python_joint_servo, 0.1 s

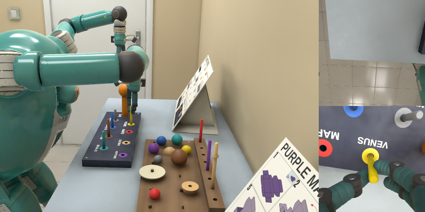R joints 115 16 -76 88 94 -85 -8, 372 155 84, -5 6 -100, -24 97 7, 8, tips 0 -9 145, 12 10 147, -12 22 147. L joints 133 132 -93 126 -72 103 -67, 283 460 216, 0 0 -100, 0 -100 0, 126, tips 0 75 145, 12 -74 147, -12 -74 147. Torso joints 419. Base. Camera 482 -1042 508, 0 95 -32, 100 1 3
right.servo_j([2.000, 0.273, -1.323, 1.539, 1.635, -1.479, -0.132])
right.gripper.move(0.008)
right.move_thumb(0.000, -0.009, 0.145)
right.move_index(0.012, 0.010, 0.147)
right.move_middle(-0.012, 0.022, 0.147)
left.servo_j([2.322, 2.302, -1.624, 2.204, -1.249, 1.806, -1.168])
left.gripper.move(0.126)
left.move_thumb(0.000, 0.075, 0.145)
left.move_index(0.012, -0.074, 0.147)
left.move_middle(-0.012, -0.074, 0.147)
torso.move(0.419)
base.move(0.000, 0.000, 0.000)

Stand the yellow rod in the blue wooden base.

right.servo_j([1.998, 0.273, -1.324, 1.540, 1.634, -1.478, -0.131])
right.gripper.move(0.000)
right.move_thumb(0.000, -0.002, 0.142)
right.move_index(0.012, 0.001, 0.143)
